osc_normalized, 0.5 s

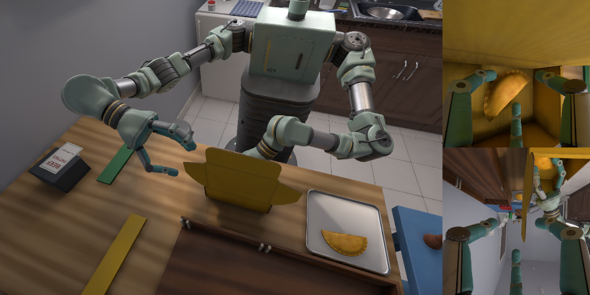R 643 -186 256, 5 88 -47, -88 25 39, 74, tips 0 -45 147, 39 22 147, -39 22 147. L 578 -70 43, 46 -44 -77, 45 -63 63, 76, tips 0 45 146, 40 -23 147, -41 -24 147. Base. Camera 876 -21 630, -59 -18 -79, -29 96 0

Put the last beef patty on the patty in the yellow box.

[-0.001, -0.002, 0.000, 0.000, 0.000, 0.000, -0.04, 0.000, 0.000, 0.000, 0.000, 0.000, 0.000, 0.000, 0.000, 0.000, -0.022, 0.264, 0.438, -0.015, 0.001, -0.117, -0.07, 0.000, 0.006, 0.003, 0.000, 0.000, 0.000, 0.010, 0.011, -0.002, 0.000, 0.000, 0.000]
